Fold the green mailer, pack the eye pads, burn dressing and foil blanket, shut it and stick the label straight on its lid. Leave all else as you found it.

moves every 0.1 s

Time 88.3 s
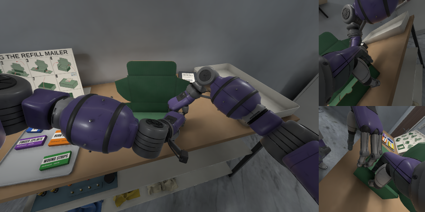C542 R518607341498600500402498481003t510530623i517551623m507545563r490543556e579569288 L516601320513596525454529416067t515493625i521414625m505407624r488413621e426540290 E496542

L494517499m498508502e500506499
Rt499512497i503487495 L496518499m498510502e503506500
L498519499e503508500
L498520499m498512502
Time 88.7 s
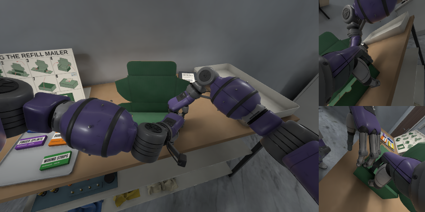C542 R518607341498600500402499482004t511529623i524551624m507545563r490543556e580569288 L516603319514595528454531417068t515493624i521414625m504406624r488413621e426541290 E496542

Ri496491496 Lm498513502
Lm499514503
Ri496490495 Lm499516503
Rt500512497i500487493 Lm500517503
R500501502500500500500 Lm500519503
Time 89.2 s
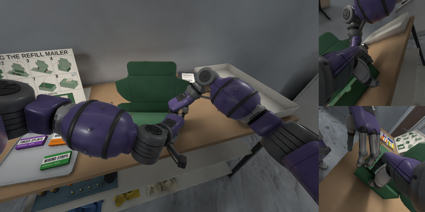C542 R518607341499600500402499481003t509530623i518551624m507545563r490543556e580569288 L516603319514595529455532417068t515493624i521414625m503406624r488413621e426542290 E496542

Lm500521502
Lm500522502
L497519500m500523501
Rt502510498i502488495 Lm500524501
Rt501504499i501495498 L497516500m500524500
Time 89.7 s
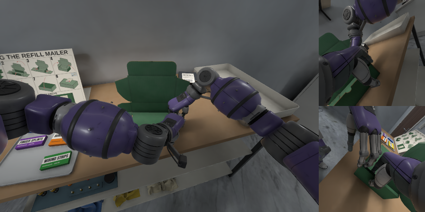C542 R518607341499600500402499482003t509530623i518552624m507545563r490543556e580569287 L517602320514595529455533417067t515493624i521414625m503408626r488413621e426542290 E496542

Rt500499500i500501500 L498512501m501525500
L499508502m501525499
Rt499498500i499501500 L499504502m500525498
Rt499498500i499502500 L499501500
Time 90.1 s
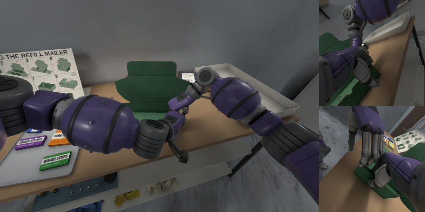C542 R518607340499600500402499481006t508528623i517554624m507545563r490543556e580569287 L517601320513596526454529416061t515493624i521414625m504420627r488413621e426540290 E496542

Rt500495500i499505500m500500501 L499496498
Rt503493501i499515500m500501503r500498505 L492489491m500511497e494486499
Rt505496501i499516500m500499506r500497506 L483481485m500501499e484480495
Rt505500501i499511501m500497506r500497507 L472478492497504502500m500485501
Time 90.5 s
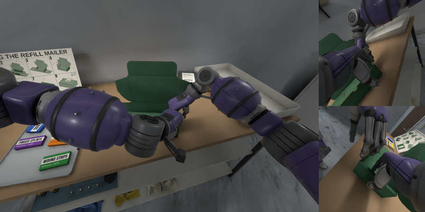C542 R518607340499600500402499481019t512522624i516569624m507545567r490540561e580569287 L512595316512597523454526415055t515493625i521414625m504432624r488413621e423535289 E496542

R499499500m500498507r500499506 L464482506495509504500m500482502
R500486500t502501501m500500505 L462489520493512506500m500485501
R502469501 L465493528492515507500
R504464500499506499500t501500500m499500502 L469494530492516506500e490461487
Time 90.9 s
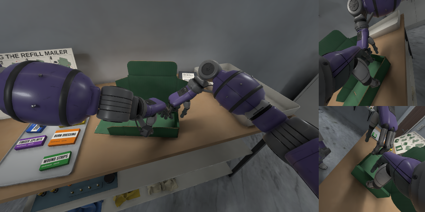C542 R519598341499600500402499482018t514524625i515570625m507544573r490540565e580567288 L497591324507599512437513423064t515493625i521414625m504414626r488413621e410523281 E496542

R506470498499513498500e505493502 L470493531492515506500e499463491
R506480498499517497500e515493495 L469493528494515505500e498479493
R505488498500518498500 L467495525495515504500e489505494
R505493498500518498500 L463498519496516502500e480523491
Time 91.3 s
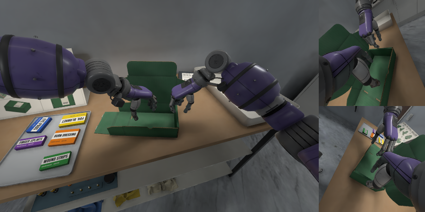C542 R521591340502600499400502503018t515524624i515570625m506543574r490540566e586563287 L485588334502600503424504436064t515493625i521414625m504414625r488413621e407515278 E496542

R505494498499519498500 L455499513497518501500e475531487
R505496498499519497500 L451500507500519499500e475529484
R505496497499519497500 L448501504501519498500e478527484
R506495497500520497500 L448500504501519498500e483521485
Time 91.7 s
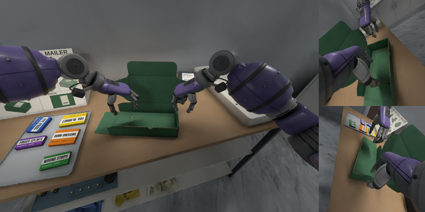C542 R524589339506600497406506533018t515524624i515570625m506543574r490540566e591563284 L463588337504600501408504460064t515493625i521414625m504414625r488413621e397527271 E496542

R506496498500520497500 L448501504501520498500e489518489
R505498499499516498500 L447501504501520498500e495514495
R502499500499509499500 L447501504501519498500e500511501
L457501503501516498500e503507504
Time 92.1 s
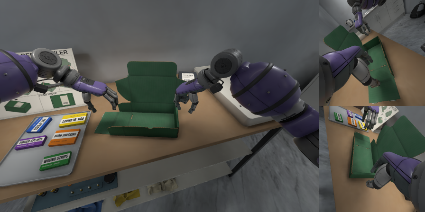C542 R525588339508600495414509551018t515524624i515570625m506543574r490540566e593562282 L441588339508600501401509486064t515493625i521414625m504414625r488413621e395533268 E496542

R500500500 L477501502
hold
hold
hold
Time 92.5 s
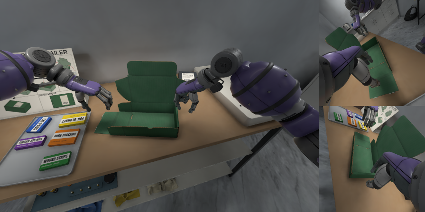C542 R525587339508600496414509550018t515524624i515570625m506543574r490540566e593562282 L438588339509600501401509491064t515493625i521414625m504414625r488413621e395534269 E496542

hold
hold
R499500498
R499499497
hold
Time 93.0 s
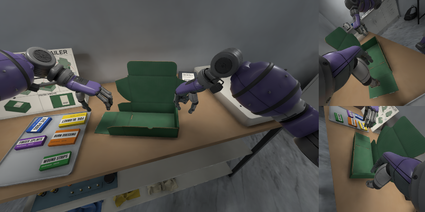C542 R525587338508600496414509550018t515524624i515570625m506543574r490540566e593562282 L438588339509600501401509491064t515493625i521414625m504414625r488413621e395534269 E496542

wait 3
R500500498 L500500499 B501499501
R500500496 L499500497500501500500 B503497502
R500501494500501500500 L499500496 B506495503
R499501492 L499501495500501500500 B508494505
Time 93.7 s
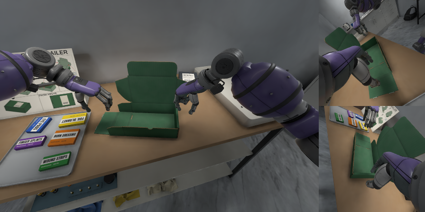C542 R525587336508600496414509551018t515524624i515570625m506543574r490540566e594562282 L438588338509600501401509492064t515493625i521414625m504414625r488413621e395534269 E496542

R499501490500501500500 L499501494499501500500 B509493506
R498500488500501500500 L498500492 B511491507
R498500487500502500500 L499500491500502500500 B512490507
R499500487 L499500491 B512490507
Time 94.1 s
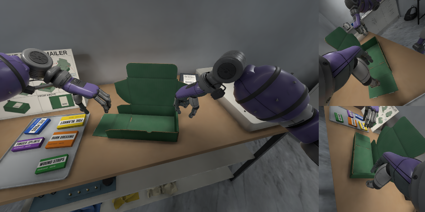C542 R524587331508600496415509553018t515524624i515570625m506543574r490540566e596563280 L437588335509600501401509494064t515493625i521414625m504414625r488413621e393534266 E496542

R498500487500501500500 L498500491500502500500 B512491507
R497500486500501500500 L497500491 B512491508
R497500487 L498500492500501500500 B511491508
R499501489499502500500 L499501493500501500500 B510492506
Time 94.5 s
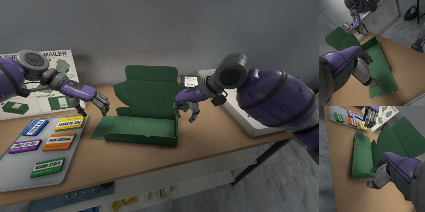C542 R523587326508600496416509554018t515524624i515570625m506543574r490540566e598563278 L437588331509600501400509495064t515493625i521414625m504414625r488413621e391534263 E496542

R499500490 L499500493 B508493505
R498500492 L498500494499501500500 B506494504
R498500495 L498500496 B504496503
R500500497 L500500498500501500500
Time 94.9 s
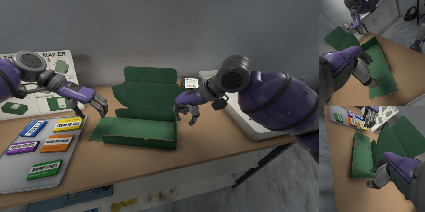C542 R523587323508600495417509555018t515524624i515570625m506543574r490540566e599564277 L436588329508600500400508497064t515493625i521414625m504414625r488413621e389534262 E496542

R500500499 L500500500
hold
hold
hold
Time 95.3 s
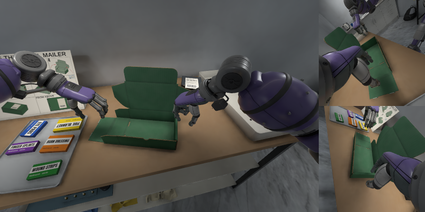C542 R523587322508600495417509555018t515524624i515570625m506543574r490540566e599564277 L436588329508600500400508497064t515493625i521414625m504414625r488413621e389534262 E496542

hold
Lt500501500i500498500m500501499
Lt500505501i499493501m501515494r500509499
Lt500512500i497488500m501533479r500528489
